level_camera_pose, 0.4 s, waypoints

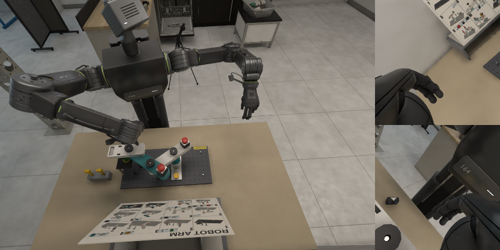R -246 636 401, -1 100 0, -25 0 97, 58, tips 12 4 105, 20 74 106, 6 74 106, -8 34 56, -18 33 50. L 241 613 508, 0 100 0, -5 0 100, 43, tips 12 -11 104, 20 -67 106, 6 -68 105, -8 -34 56, -18 -34 49. Base. Camera 899, -2 81 59, 100 3 0
R439659350499600500475500597058t500500500i500500500m500500500r500500500l500500500 L560653377500600500495500600043t500500500i500500500m500500500r500500500l500500500 B500500500

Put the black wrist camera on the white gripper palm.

B497507473
